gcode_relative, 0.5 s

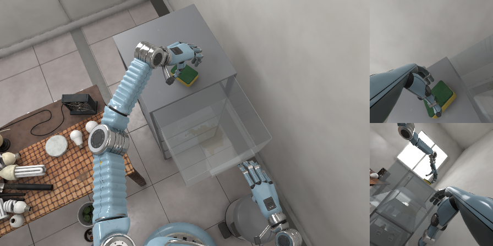R 448 -135 794, 36 32 -88, 66 58 48, 108, tips 16 23 126, 25 155 127, 7 154 127, -11 156 122, -28 156 103. L 754 220 943, -13 8 -99, -85 51 15, 84, tips 16 -39 127, 25 -139 127, 6 -139 127, -11 -140 122, -27 -143 106. Camera 229 40 1899, 31 11 -94, 32 -95 0

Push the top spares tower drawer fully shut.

T1 G91 G1 X66.6 Y69.0 Z-0.2
T1 M100 (middle) 0.0 1.0 -0.7
T2 G91 G1 X-56.0 Y9.2 Z55.2 A-7.9 B-13.4 C3.6 S84.0
